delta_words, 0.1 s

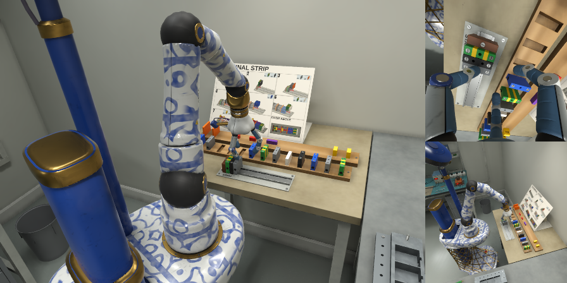R 54 606 935, 4 100 4, 60 -6 80, 67, tips 0 -40 145, 37 22 146, -36 21 147. Base. Camera 675, -5 51 86, 100 9 0

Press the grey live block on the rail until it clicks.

R right 1 down 14 away 1 tipaway 1 open 2t500497502i500500500m500500500 B500500500
